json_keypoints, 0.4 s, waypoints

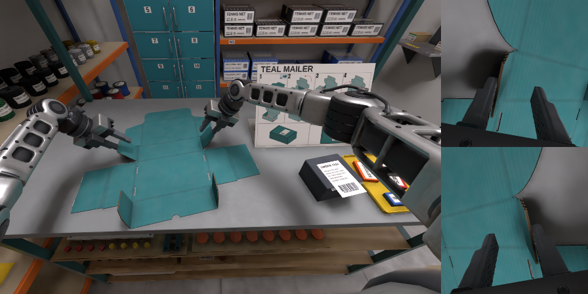R 632 -110 72, 27 47 -84, -2 -87 -50, 40. L 638 194 72, 25 -48 -84, -1 -87 50, 40. Base. Head -15 45. Camera 119 -21 499, 68 -18 -71, -26 -97 0
{"right": {"points": [599.4, -166.6, 172.9, 632.6, -83.8, 87.2, 631.4, -135.8, 57.4]}, "left": {"points": [608.4, 252.4, 172.5, 637.7, 168.3, 86.7, 638.3, 220.4, 56.8]}, "base": [0.0, 0.0, 0.000], "head": [-0.260, 0.784]}

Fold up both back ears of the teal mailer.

{"right": {"points": [599.2, -160.1, 176.1, 632.5, -77.3, 90.5, 631.3, -129.3, 60.7]}, "left": {"points": [608.2, 245.8, 175.4, 637.5, 161.7, 89.6, 638.2, 213.7, 59.8]}}
